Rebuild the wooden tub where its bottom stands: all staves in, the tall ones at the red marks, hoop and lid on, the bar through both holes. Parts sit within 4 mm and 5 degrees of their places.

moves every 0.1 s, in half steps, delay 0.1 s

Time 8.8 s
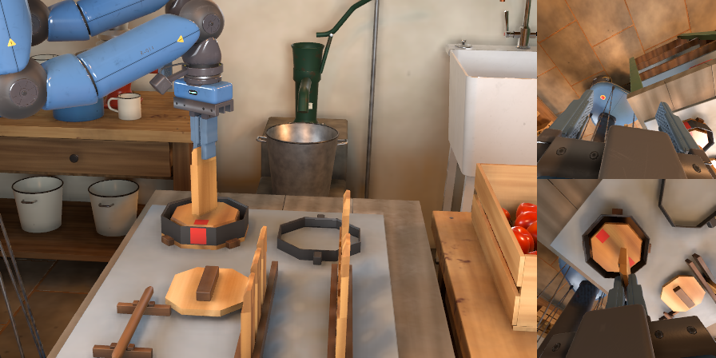C519 R471601588501600500578499437008e406561545 L454595677500600500576500434094e381553648

R460500570502524501500
R475500545502516501500
R490500522
hold
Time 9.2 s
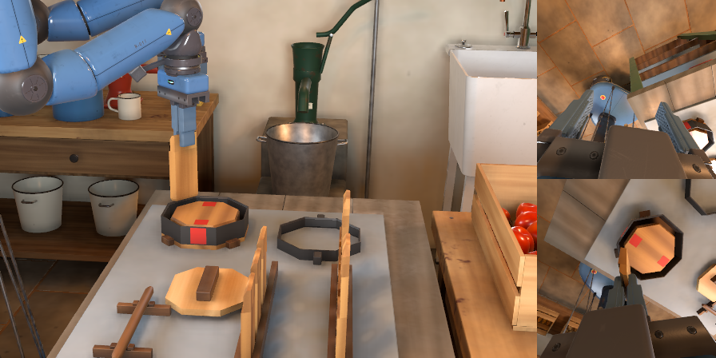C519 R462601603500600500564500423008e407561549 L454595678500600500576500434094e381553648

hold
R500498500
hold
hold
R500508500
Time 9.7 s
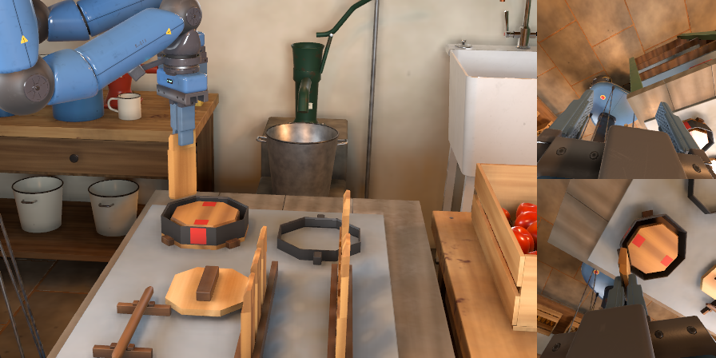C519 R462601604500600500564500423008e407561549 L454595677500600500576500434094e381553648

R502518499
R502526499
R500532500
R499534498
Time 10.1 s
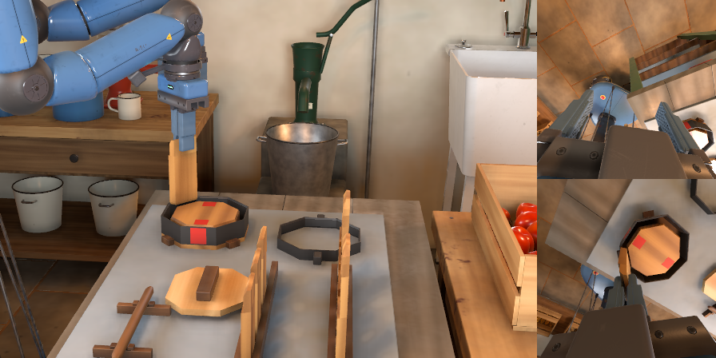C519 R462605604500600500564500423008e407561549 L454595677500600500576500435094e381553648

R500532500
R500524500
R498514501
hold
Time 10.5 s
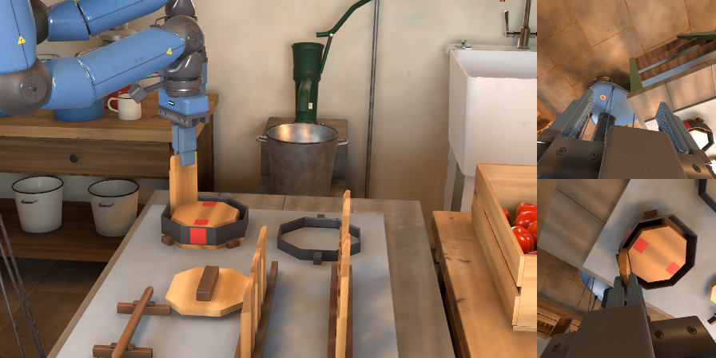C519 R462612604499600500564500423008e406561548 L454595677500600500576500435094e381553648

hold
hold
R500502500500500500528
hold
hold
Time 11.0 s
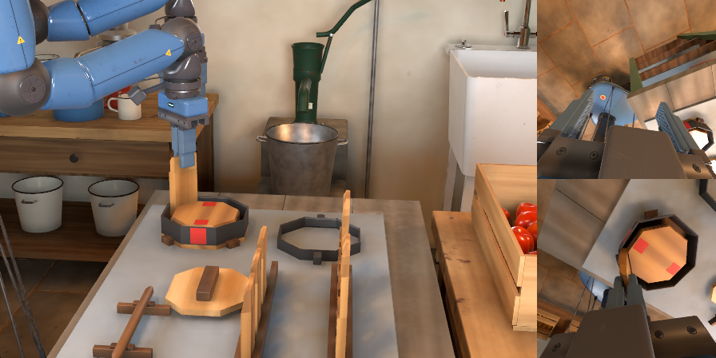C519 R462612604500600500564500423008e406561548 L454595677500600500576500434094e381553648

hold
hold
hold
R496492499
